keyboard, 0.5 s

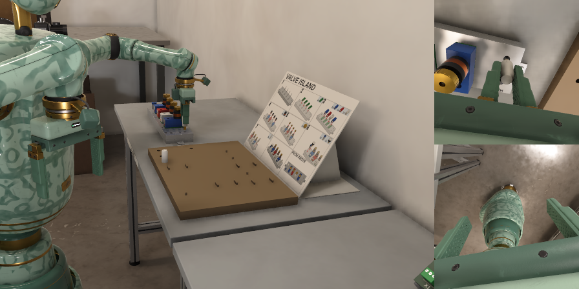R -250 338 734, 0 100 0, -56 0 -83, 110. L -103 466 1542, 0 100 0, 31 0 -95, 18. Base. Camera 520, 1 34 94, 100 -3 0

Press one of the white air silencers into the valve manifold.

L> d1 f6 x17
